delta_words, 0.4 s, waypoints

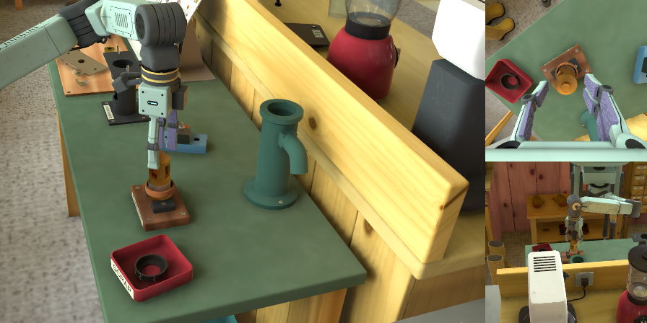R -110 579 910, 0 100 0, 18 0 98, 62. Camera 718, 4 54 84, 100 -8 0

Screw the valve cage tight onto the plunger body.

R up 68
